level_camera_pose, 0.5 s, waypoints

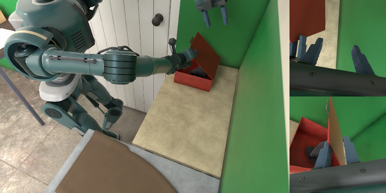R 209 544 738, 62 28 73, 62 -75 -24, 25. L 284 390 738, 41 90 -14, 75 -42 -51, 60. Base. Camera 752, -3 75 66, 100 4 0
R552636434562528573562425476025 L571598434541590486575458449060 B500500500

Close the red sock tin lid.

R546647437556528578544410501025
